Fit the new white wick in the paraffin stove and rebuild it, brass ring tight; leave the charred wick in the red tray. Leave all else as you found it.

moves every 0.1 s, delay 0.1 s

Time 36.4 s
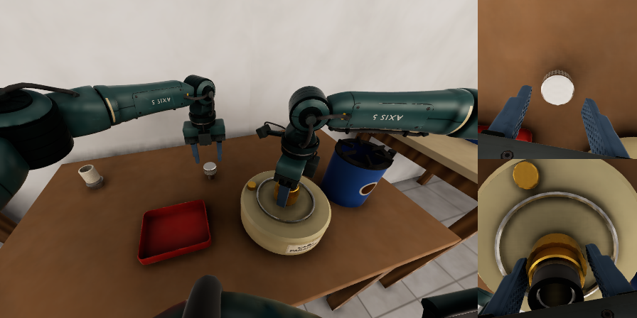C540 R530585317499600500546501589067e602526299 L477590357501600500599499514058e431527297 E491539

R500500500500503500500
R500500500500522500500
R500500500500542500500
R500500500501551500500
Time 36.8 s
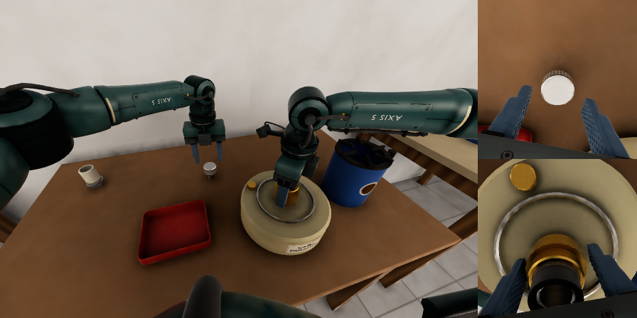C540 R530585317500600500557501582068e602526299 L477590357501600500599499514058e431527297 E491539

R500500500501553500500e499494499
R500500500500553501500
R500499500500552501500
R500500500500553501500
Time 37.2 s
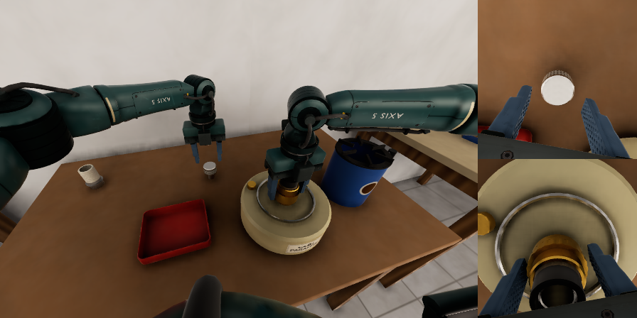C540 R530585317500600500598500518068e602524299 L477590356501600500599499514058e431527297 E491539

R500500500500553500500e498494500
R500500500500552500500
R500499500500553501500
R500500500500553501500e499495499
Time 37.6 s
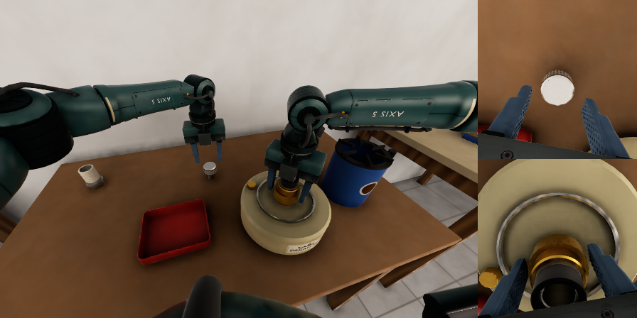C540 R530585317500600500581500442068e602522299 L477590357501600500599499514058e431527297 E491539

R500500500500552500500
R500500500501552500500
R500500500501552501500
R500500500500553501500e498494499
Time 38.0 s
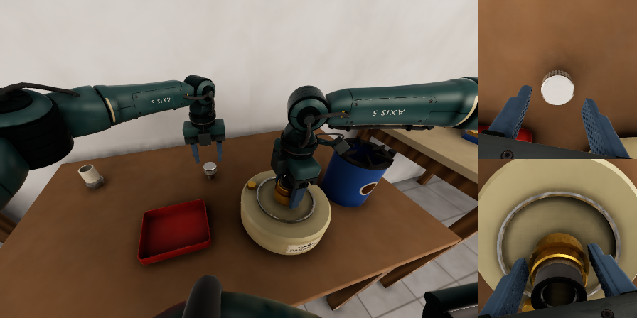C540 R530585317500600500514500401068e601521299 L477590357501600500599499514058e431527297 E491539

R500500500500553500500
R500500500500553500500
R500500500500552501500
R500500500501552501500e499494498
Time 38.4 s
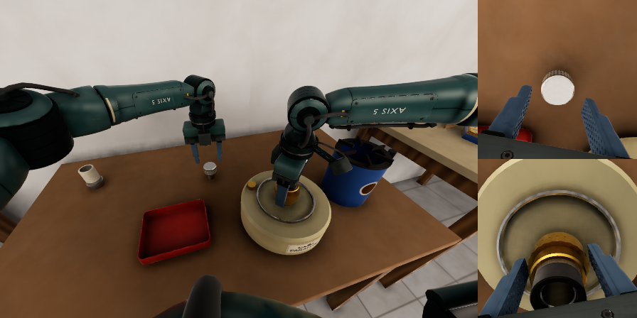C540 R530585317500600500438500421068e601519298 L477590357501600500599499514058e431527297 E491539

R500500500501553500500
R500500500500552500500
R500500500500553501500e498494499
R500500500500553501500
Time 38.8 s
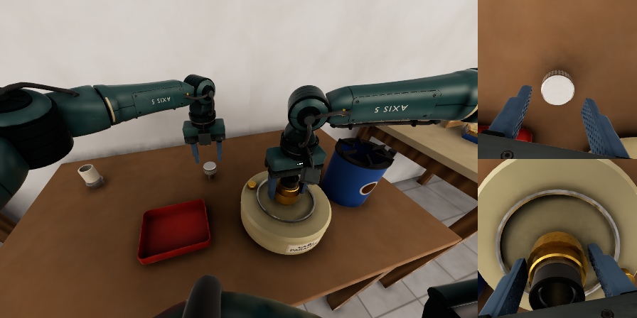C540 R530585317500600500401500489068e601517298 L477589357501600500599499514058e431527297 E491539

R500500500500552500500
R500500500500552500500e497493499
R500499500501553500500
R500500500500552501500
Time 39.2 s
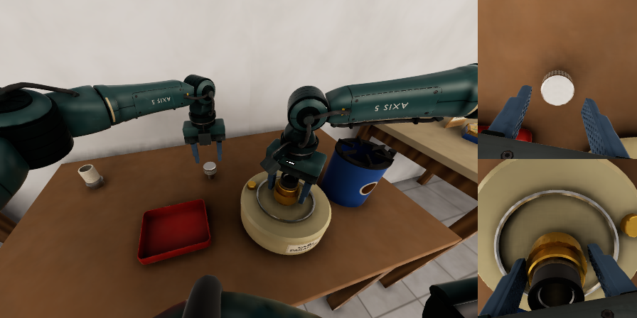C540 R530585317500600500430500571068e600513297 L477590357501600500599499514058e431527297 E491539

R500500500500549501500
R500500500500530500500
R499500500500511500500
hold
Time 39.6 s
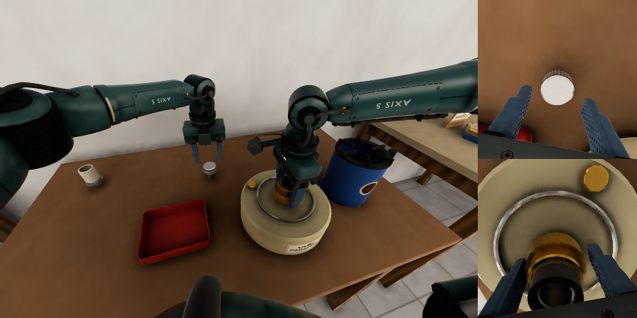C540 R530585317500600500478500598068e599512297 L477590357501600500599499514058e431527297 E491539

R500500500500500500460
R500500500500499500460
R500500500500499500460
R500500502501500500490
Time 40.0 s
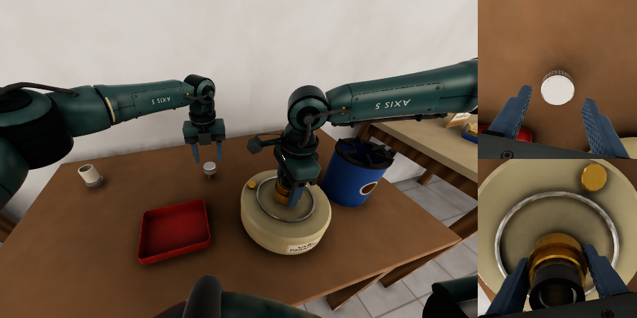C540 R530585317500600500479500598058e599512297 L477589357501600500599499514058e431527297 E491539

R500500502501500500490
R500500502501500500490
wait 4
R500500502500478500500e500499500
R500500502500456500500
R500500502500448500500
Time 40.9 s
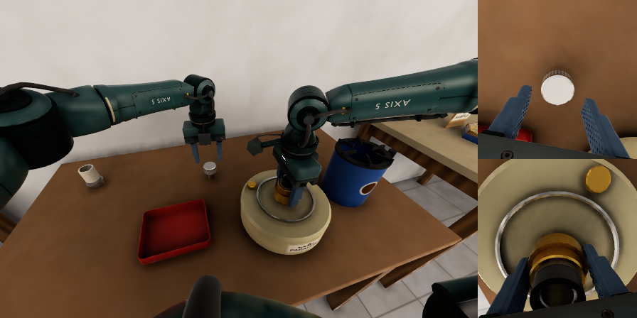C540 R530585317500600500467500594058e599512297 L477589357501600500599499514058e431527298 E491539

R500500501500447499500
R500500501500447499500e501504501
R500500501500446499500
R500500502500446499500
